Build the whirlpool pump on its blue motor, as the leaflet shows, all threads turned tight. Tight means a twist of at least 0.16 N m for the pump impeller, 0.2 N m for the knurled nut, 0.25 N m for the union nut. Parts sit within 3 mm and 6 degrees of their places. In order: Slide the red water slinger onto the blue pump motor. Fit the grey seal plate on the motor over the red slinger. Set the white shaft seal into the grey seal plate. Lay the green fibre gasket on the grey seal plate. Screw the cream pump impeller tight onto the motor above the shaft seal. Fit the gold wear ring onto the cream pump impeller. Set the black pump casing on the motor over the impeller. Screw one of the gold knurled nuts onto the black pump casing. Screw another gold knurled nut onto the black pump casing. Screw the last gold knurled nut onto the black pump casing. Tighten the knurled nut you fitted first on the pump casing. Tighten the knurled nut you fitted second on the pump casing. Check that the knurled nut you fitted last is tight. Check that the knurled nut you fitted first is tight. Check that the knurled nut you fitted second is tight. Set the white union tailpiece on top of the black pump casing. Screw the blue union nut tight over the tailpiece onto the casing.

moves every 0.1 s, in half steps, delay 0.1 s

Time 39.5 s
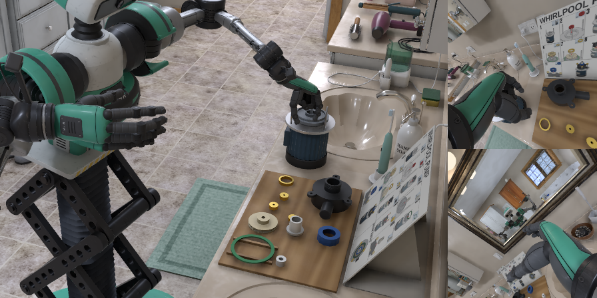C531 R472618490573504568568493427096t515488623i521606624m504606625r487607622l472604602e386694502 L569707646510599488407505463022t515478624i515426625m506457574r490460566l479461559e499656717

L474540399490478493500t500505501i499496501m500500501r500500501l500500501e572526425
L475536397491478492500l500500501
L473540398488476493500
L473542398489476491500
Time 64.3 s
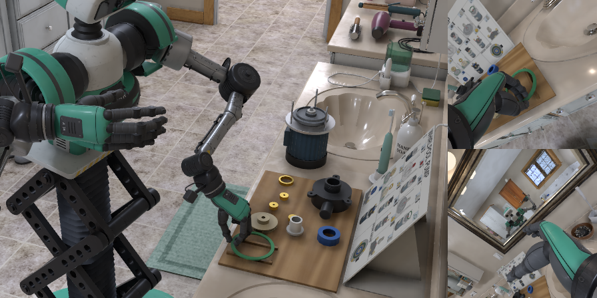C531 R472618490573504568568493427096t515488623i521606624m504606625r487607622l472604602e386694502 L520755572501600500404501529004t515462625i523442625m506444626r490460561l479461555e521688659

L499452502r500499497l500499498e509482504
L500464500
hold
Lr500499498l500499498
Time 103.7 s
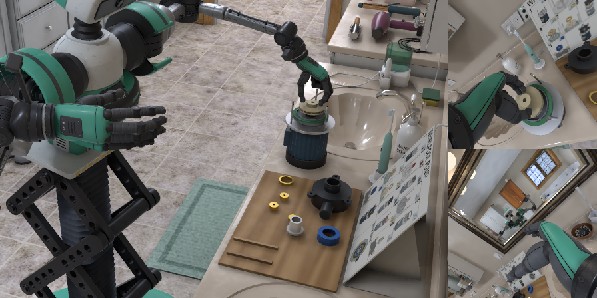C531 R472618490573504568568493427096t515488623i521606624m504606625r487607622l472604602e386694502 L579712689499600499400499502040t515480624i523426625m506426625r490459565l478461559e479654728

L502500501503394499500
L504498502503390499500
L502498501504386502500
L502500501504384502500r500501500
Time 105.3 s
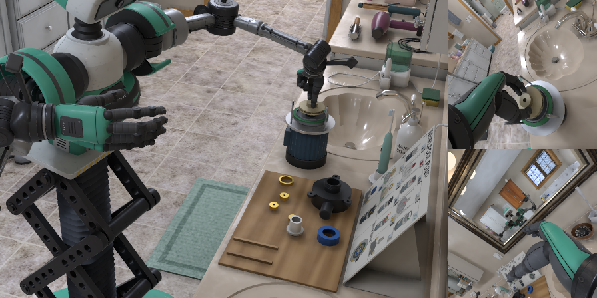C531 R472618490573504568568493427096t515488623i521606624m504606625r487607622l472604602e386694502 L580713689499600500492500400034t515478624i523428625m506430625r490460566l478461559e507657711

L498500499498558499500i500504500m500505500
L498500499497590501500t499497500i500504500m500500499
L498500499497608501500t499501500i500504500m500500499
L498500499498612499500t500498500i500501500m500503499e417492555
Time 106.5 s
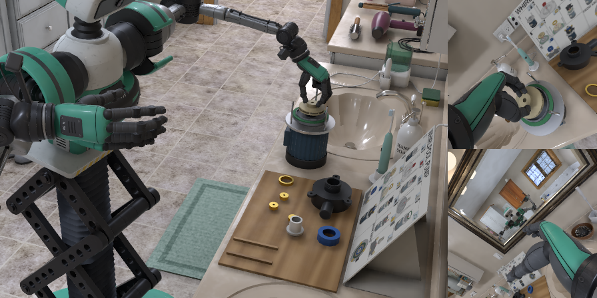C531 R472618490573504568568493427096t515488623i521606624m504606625r487607622l472604602e386693502 L579713690499600500412499548026t515474624i524433625m506433625r490460560l479460554e480655728

L500502500498598499500r500499497l500499498
L500500500498604499500
L500500500499608502500
L500500500499612502500r499499499l500499498
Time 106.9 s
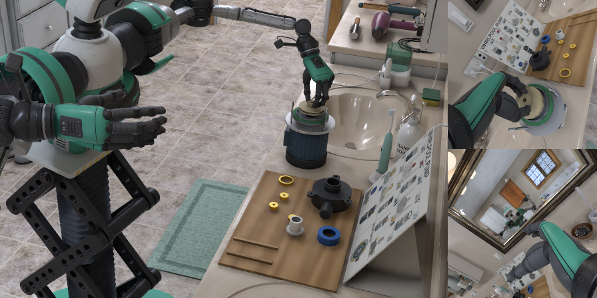C531 R472618490573504568568493427096t515488623i521606624m504606625r487607622l472604602e386693502 L579713690500600500456500590026t515474624i524433625m506433625r491459557l479459553e488656724

L499500502497612501500
L499500502498612499500
L499498502500608500500r500498499
L499498502501574503500
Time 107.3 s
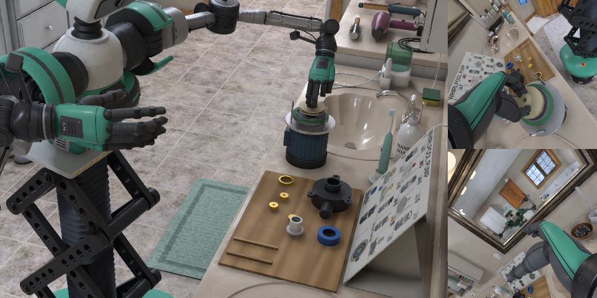C531 R472618490573504568568493427096t515488623i521606624m504606625r487607622l472604602e386693502 L580713689500600499532501595026t516474624i524433625m506433625r490458556l478458551e507655710

L499498502501532503500
Lt500486497
Lt500489498i499505499m500508497
Lt500492498i499503499m500506498
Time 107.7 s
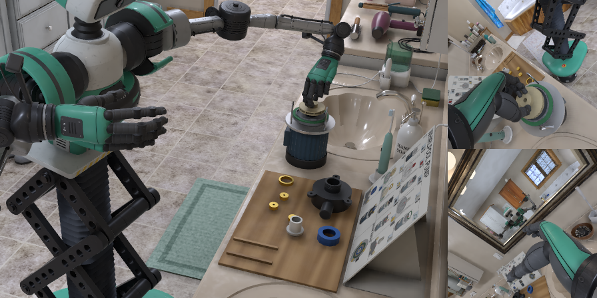C531 R472618490573504568568493427096t515488623i521606624m504606625r487607622l472604602e386693502 L579713689499600499553501585025t516474624i524433625m506433626r490457556l478458551e515656701

L499500502502498501500t500497499i500501500m500502499
L501498503502496501500t500500499i500499500m500499500
L499496502500492500500t500501500i500499500m500499500
L499494502501484498500t500502500i500498500m500499500
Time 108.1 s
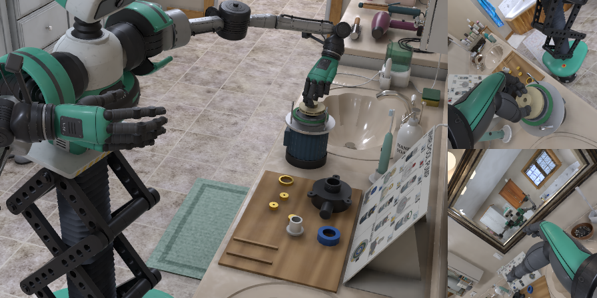C531 R472618489573504568568493427096t515488623i521606624m504606625r487607622l472604602e386693502 L580713689499600500552501586028t516475624i524432625m506431626r490457556l478458551e515656701

L499496502501450498500t500503500i500498500m500498500
L500498500501414498500t500505500i500495500m500494499r500501501l500500501
L497500501500392500500r500502504l500502504
L496500498500386500500i500497500r500501503l500501503
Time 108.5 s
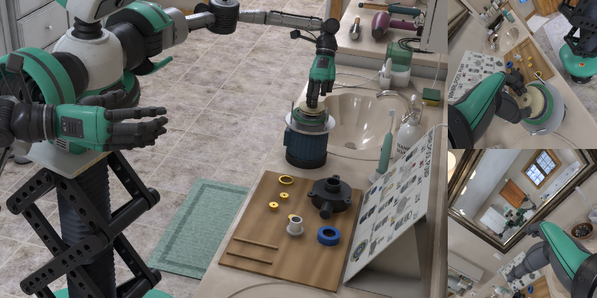C531 R472618490573504568568493427096t515488623i521606624m504606625r487607622l472604602e386693502 L580712690499600501513500599036t516479624i524428625m506427625r490458556l478458551e507656710

Re501500498 L497498497499384497500m500499500r500501506l501502505e395508570
L498498495499386497500i500499500l500500503
L501498494499394497500r500500502l500500503
L499498497501402498500t499501500r500500502l500500502
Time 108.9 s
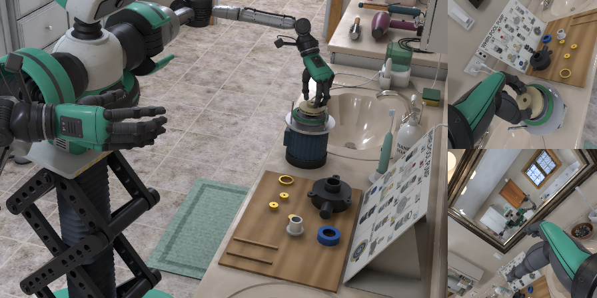C531 R472618490573504568568493427096t515488623i521606624m504606625r487607622l472604602e386694502 L579712690498600500438499578040t516480624i524426625m506425625r490459563l478460556e488656724

L501498498501408498500r500500502
L501498498501410498500
L501498498501408498500r500500502l501500501e492494503
L499500497501404498500
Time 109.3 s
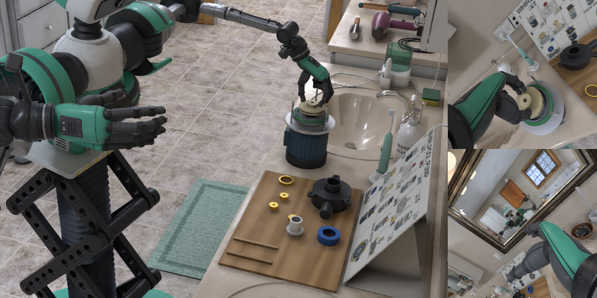C531 R472618490573504568568493427096t515488623i521606624m504606625r487607622l472604602e386694502 L579712689498600500403499525040t515481624i524426625m506425625r490459564l478460558e479654728

L501498498501400498500r500501501
L503498499503394499500l500501501
L502498501504388500500
L502500501504386502500
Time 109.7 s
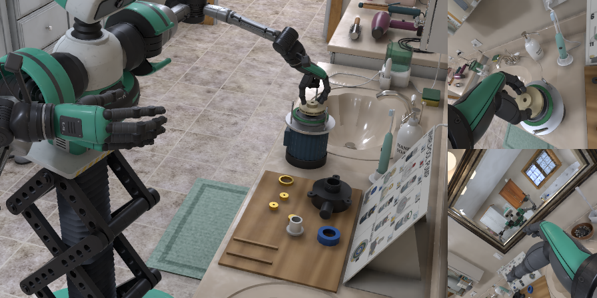C531 R472618490573504568568493427096t515488623i521606624m504606625r487607622l472604602e386694502 L579712689500600499410499455040t515481624i524426625m506425625r490460566l479461559e484654726

L502500501504386502500
L500500500504386502500
L500498500504386502500
L498498499504418502500e559502450
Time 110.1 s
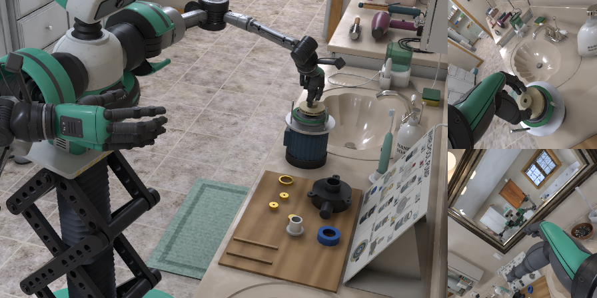C531 R472618490573504568568493427096t515488623i521606624m504606625r487607622l472604602e386694502 L580712689501600499469499405040t515481624i524426625m506425625r490460566l479461560e500656717

L499500497501460503500
hold
hold
hold
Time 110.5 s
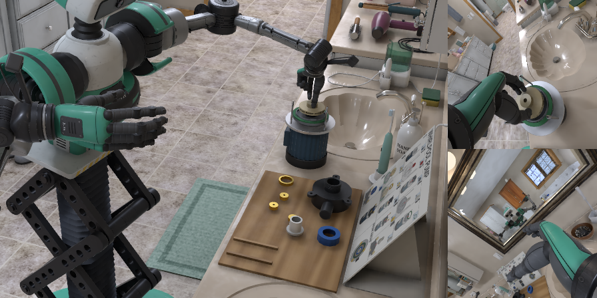C531 R472618490573504568568493427096t515488623i521606624m504606625r487607622l472604602e386693502 L580712689500600499497499400040t515481624i524426625m506425625r490460566l479461560e508656710

hold
L500504500502504501500t500497500i500503500m500504500
L500506500500510500500t500496500i500504500m500505500
L499506502500516500500t500496500i500504500
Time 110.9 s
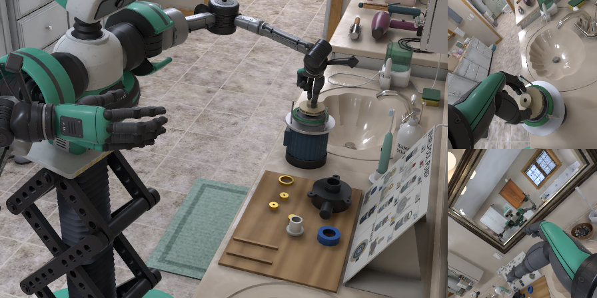C531 R472618490573504568568493427096t515488623i521606624m504606625r487607622l472604602e386694502 L580713689499600500493500400036t515479624i524428625m506428625r490460566l479461560e507656710

L499502502500526500500t500496500i500504500m500505500
L498500499500558500500i500504500m500505500
L498500499497590501500t500497500i500504500m500505500
L498500499497608501500t500501500i499500500m500501500
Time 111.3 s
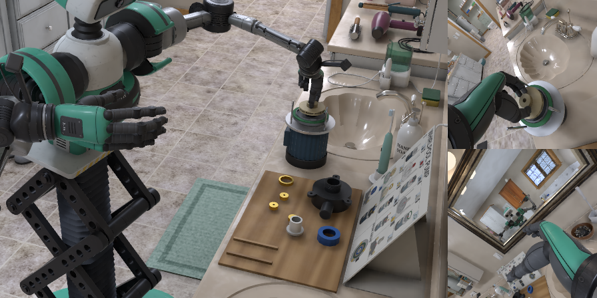C531 R472618490573504568568493427096t515488623i521606624m504606625r487607622l472604602e386694502 L579713690499600500457499410029t515476624i524432625m506433625r490460566l479461560e500656717

L498500499497612501500t500494499i499503499m500502499r500500499l500499499
L499502497498612499500t501487497i499506498m500505498r500500497l501500497e416496548
L499502497496610498500t501484496i500508498m500507497l501499497
L499500497496606500500m500507497r500500497
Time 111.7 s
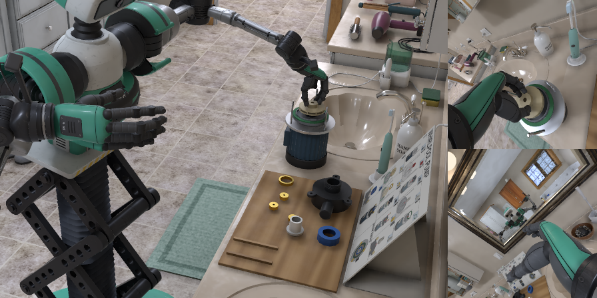C531 R472618490573504568568493427096t515488623i521606624m504606625r487607622l472604602e386694502 L579713690499600501409499458027t515474624i523432625m506433625r490460564l479461558e488654724

L499500497496602500500i499509498m500509497r500500497l501500498
L500500496496596498500l500500498e479506508
L499500497496592498500r500500497l500500498
L499500497497590501500r500500497l500500498
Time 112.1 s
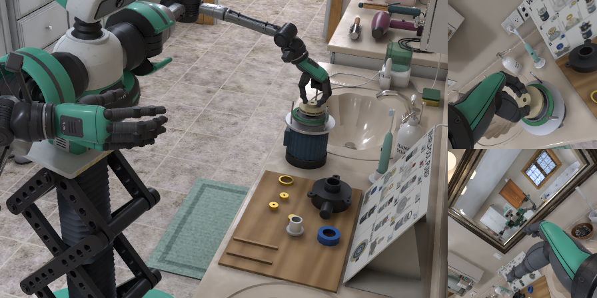C531 R472618490573504568568493427096t515488623i521606624m504606625r487607622l472604602e386694502 L579713690499600500403499526025t514473624i524433625m506433625r490460561l479460555e479654728

L499502497497592501500
L499502497497594501500t502486496r500499498l500499498
L498502499497600501500
L498500499497608501500
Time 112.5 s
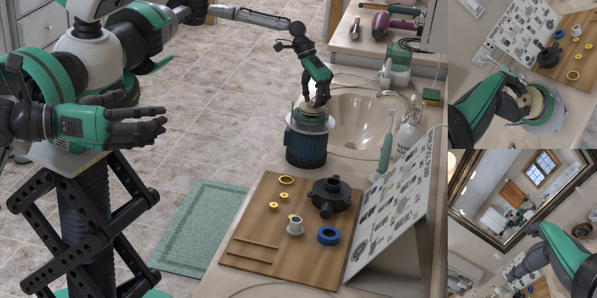C531 R472618490573504568568493427096t515488623i521606624m504606625r487607622l472604602e386693502 L580713690499600500446500584025t515474624i524433625m506434625r490459558l479460552e488656724

L498500499497612501500t503485496r499499499l500499499
L499500502499612502500
L499500502500612500500
L499498502500610500500m500507497r500499499l500499499
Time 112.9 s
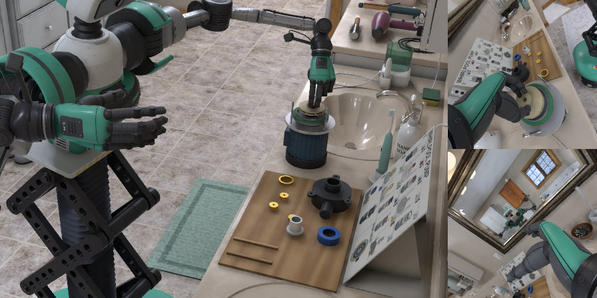C531 R472618490573504568568493427096t515488623i521606624m504606625r487607622l472604602e386693502 L580713689500600499511501599025t516474624i524433625m506434625r490459557l478459552e502655715

L499498502499578502500
hold
L497498501502508501500t500488497i499507498m501506498r500499499
Lt499490498m501505498
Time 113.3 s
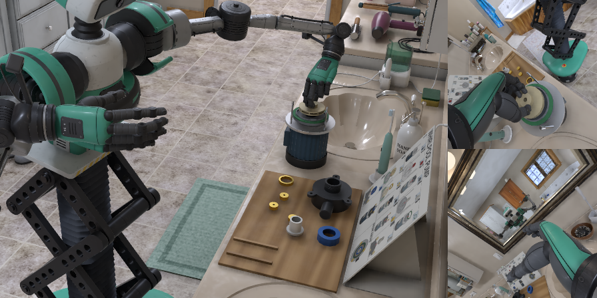C531 R472618489573504568568493427096t515488623i521606624m504606625r487607622l472604602e386693502 L580713689500600499553501585025t516473624i524433625m506434625r490458556l478458551e515656701

Lt500488497m500506498
L499498502t500493499i499504499m500504499
L499498502500498500500t501497500i500502500m500502500
L499498502500494500500t501500500i500499500m501500500
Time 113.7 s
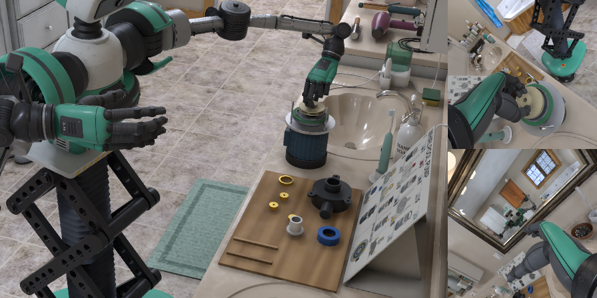C531 R472618489573504568568493427096t515488623i521606624m504606625r487607622l472604602e386693502 L580713689499600500553501585027t515474624i523432625m506433625r490457556l478458551e515656701

L499496502500490500500t501501500i500499500m500499500
L499494502500486500500t501502499i500498499m500499499
L499496502500456500500t500502500i500498500m500498500
L500498500501418498500t500504500i500496500m500495499r500500501
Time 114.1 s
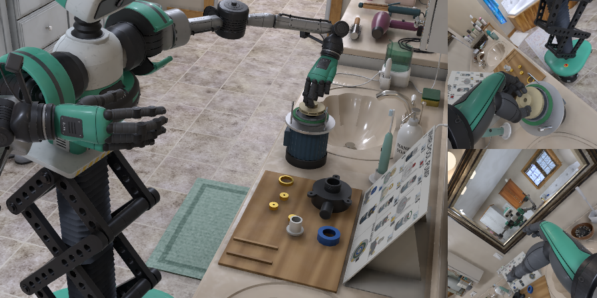C531 R472618490573504568568493427096t515488623i521606624m504606625r487607622l472604602e386693502 L580712690499600500546501589030t516476624i524431625m506432625r490457556l478458551e514656702

L497500501501392498500t500504500i500496500m500495500r500501502l500501501
L496498498501386498500t500503500i500497500m500496500r500502506l500502503
Re501500498 L497498497500384500500r500501504l501502506e397506570
L500498496499386497500r500501506l501501503
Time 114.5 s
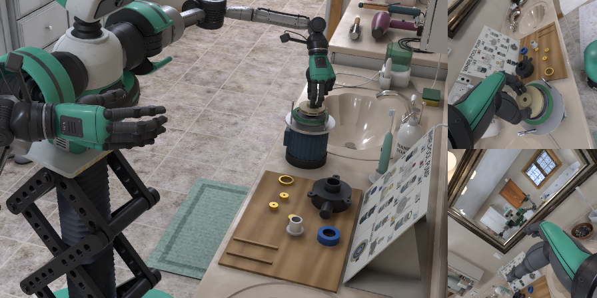C531 R472618490573504568568493427096t515488623i521606624m504606625r487607622l472604602e386693502 L579712690499600501475499597038t516480624i524426625m506426625r490459559l478459553e498655718

L501500494497392497500r500501505l501502503
L499498497499402497500t500501500l501501503
L499498497501406498500l500501504
L499498497501408498500r500500501l500500502
